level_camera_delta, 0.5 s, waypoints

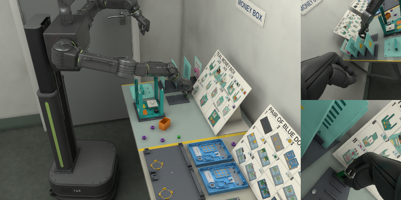R 191 1053 1561, 11 99 -8, 97 -9 21, 12, tips 13 27 104, 20 51 106, 5 51 105, -8 33 56, -18 33 50. L -56 834 1910, 1 100 0, -85 0 53, 0, tips 11 -32 104, 16 -40 105, 5 -37 59, -8 -34 52, -18 -33 47. Base. Camera 1092, -1 58 82, 100 2 0

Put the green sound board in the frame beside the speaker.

R500500500500500500488t500509500i500490499m500491500r500500500l500500500 L500500500t501497499i500499500m500500500r500500500l500500500 B500500500
